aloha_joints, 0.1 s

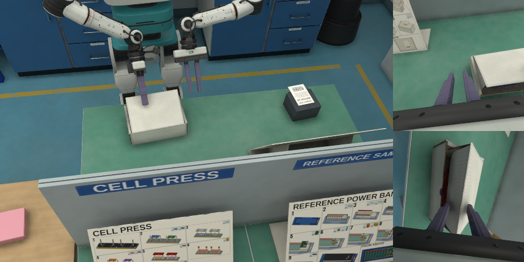R joints 111 15 -128 117 50 -62 27, 512 -61 120, 64 2 -77, 77 2 64, 47. L joints 86 43 -95 124 44 -82 87, 521 149 160, 64 2 -77, 2 -100 0, 24. Torso joints 397. Base. Camera 1522 -98 1272, -57 15 -81, 21 98 3
[1.501, 0.745, -1.650, 2.157, 0.761, -1.432, 1.519, 0.19, 1.941, 0.264, -2.240, 2.035, 0.875, -1.088, 0.463, 0.37, 0.397, 0.000, 0.000, 0.000]

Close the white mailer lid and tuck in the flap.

[1.500, 0.744, -1.651, 2.157, 0.757, -1.434, 1.522, 0.19, 1.913, 0.245, -2.257, 2.053, 0.792, -1.135, 0.541, 0.36, 0.397, 0.000, 0.000, 0.000]
